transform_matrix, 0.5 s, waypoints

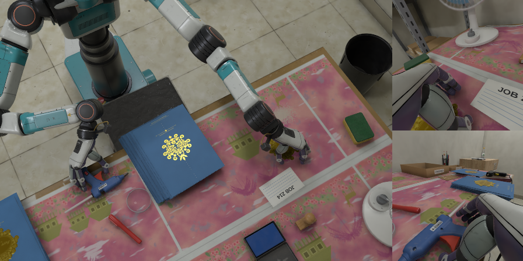R 607 -241 22, 63 4 -78, 27 -95 17, 74, tips 16 4 122, 21 92 122, 3 92 123, -12 93 120, -28 92 103. L 866 342 18, 37 -10 -92, -46 -89 -8, 49, tips 15 -15 122, 21 -80 123, 4 -80 123, -12 -82 120, -28 -82 106. Camera 1123 -157 1365, -34 19 -92, 49 87 0
right matrix: 0.727 0.272 0.631 0.607 0.319 -0.947 0.041 -0.241 0.608 0.171 -0.775 0.022; gripper: 0.074; thumb: 0.016 0.004 0.122; index: 0.021 0.092 0.122; middle: 0.003 0.092 0.123; ring: -0.012 0.093 0.120; little: -0.028 0.092 0.103
left matrix: 0.809 -0.455 0.372 0.866 -0.451 -0.887 -0.105 0.342 0.378 -0.083 -0.922 0.018; gripper: 0.049; thumb: 0.015 -0.015 0.122; index: 0.021 -0.080 0.123; middle: 0.004 -0.080 0.123; ring: -0.012 -0.082 0.120; little: -0.028 -0.082 0.106

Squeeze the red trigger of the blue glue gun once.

right matrix: 0.728 0.273 0.629 0.607 0.321 -0.946 0.039 -0.242 0.606 0.173 -0.776 0.020; gripper: 0.060; thumb: 0.015 0.008 0.122; index: 0.021 0.082 0.123; middle: 0.004 0.084 0.123; ring: -0.012 0.086 0.120; little: -0.028 0.091 0.104
left matrix: 0.809 -0.457 0.369 0.866 -0.450 -0.886 -0.111 0.340 0.378 -0.076 -0.923 0.013; gripper: 0.050; ring: -0.012 -0.081 0.120; little: -0.028 -0.082 0.107
